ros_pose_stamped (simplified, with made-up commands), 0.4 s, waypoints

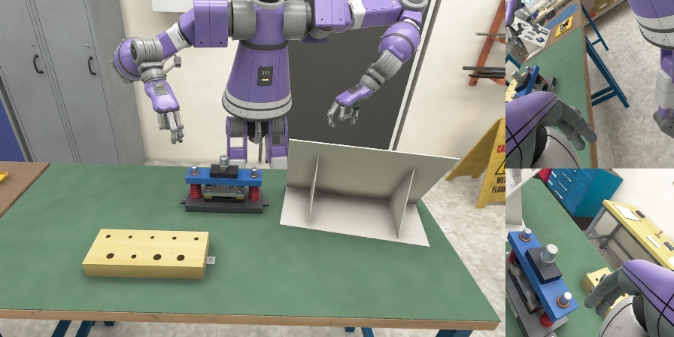R 342 -316 198, 1 1 -100, 94 34 1, 70, tips 15 4 124, 24 89 126, 6 89 125, -10 40 66. L 219 240 144, 0 0 -100, -9 100 0, 59, tips 15 -10 125, 24 -83 126, 6 -84 125, -10 -40 66. Base. Camera 1204 -238 632, -82 15 -55, 15 99 3
right_pose: {position: {x: 0.3420, y: -0.3164, z: 0.1980}, orientation: {x: 0.575, y: 0.818, z: 0.004, w: 0.001}}
right_gripper: {position: 0.0700}
right_thumb: {thumb_x: 0.0151, thumb_y: 0.0042, thumb_z: 0.1239}
right_index: {index_x: 0.0238, index_y: 0.0889, index_z: 0.1257}
right_middle: {middle_x: 0.0059, middle_y: 0.0894, middle_z: 0.1254}
right_ring: {ring_x: -0.0098, ring_y: 0.0404, ring_z: 0.0661}
left_pose: {position: {x: 0.2195, y: 0.2397, z: 0.1444}, orientation: {x: -0.045, y: 0.999, z: -0.001, w: 0.002}}
left_gripper: {position: 0.0586}
left_thumb: {thumb_x: 0.0153, thumb_y: -0.0098, thumb_z: 0.1246}
left_index: {index_x: 0.0243, index_y: -0.0833, index_z: 0.1258}
left_middle: {middle_x: 0.0064, middle_y: -0.0836, middle_z: 0.1252}
left_ring: {ring_x: -0.0099, ring_y: -0.0398, ring_z: 0.0657}
base: {forward: 0.0000, left: 0.0000, turn_left: 0.000}

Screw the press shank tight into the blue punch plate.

right_pose: {position: {x: 0.3391, y: -0.3206, z: 0.1931}, orientation: {x: 0.573, y: 0.820, z: -0.002, w: -0.002}}
right_thumb: {thumb_x: 0.0151, thumb_y: 0.0041, thumb_z: 0.1240}
right_index: {index_x: 0.0239, index_y: 0.0890, index_z: 0.1255}
right_middle: {middle_x: 0.0057, middle_y: 0.0892, middle_z: 0.1251}
right_ring: {ring_x: -0.0098, ring_y: 0.0404, ring_z: 0.0662}
left_pose: {position: {x: 0.2196, y: 0.2397, z: 0.1443}, orientation: {x: -0.045, y: 0.999, z: -0.001, w: 0.002}}
left_gripper: {position: 0.0587}
left_thumb: {thumb_x: 0.0154, thumb_y: -0.0095, thumb_z: 0.1247}
left_index: {index_x: 0.0243, index_y: -0.0834, index_z: 0.1258}
left_ring: {ring_x: -0.0099, ring_y: -0.0399, ring_z: 0.0654}
base: {forward: 0.0001, left: 0.0000, turn_left: 0.000}
